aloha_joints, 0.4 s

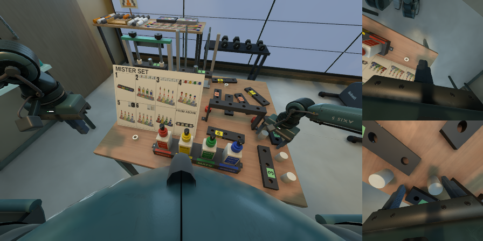R joints 82 69 -110 92 -94 62 -103, 427 -419 27, 1 0 -100, 80 60 1, 93. L joints 99 78 -91 130 -84 95 -127, 334 303 232, 1 0 -100, -1 100 0, 0. Torso joints 383. Base. Head 0 50. Camera 106 0 546, 64 0 -77, 0 -100 0
[1.735, 1.355, -1.589, 2.269, -1.460, 1.654, -2.216, 0.00, 1.436, 1.209, -1.922, 1.610, -1.643, 1.090, -1.794, 0.85, 0.383, 0.000, 0.000, 0.000, 0.001, 0.873]

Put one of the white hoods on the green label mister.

[1.734, 1.355, -1.589, 2.269, -1.460, 1.654, -2.216, 0.00, 1.423, 1.199, -1.923, 1.583, -1.638, 1.075, -1.810, 0.85, 0.383, 0.000, 0.000, 0.000, 0.001, 0.872]
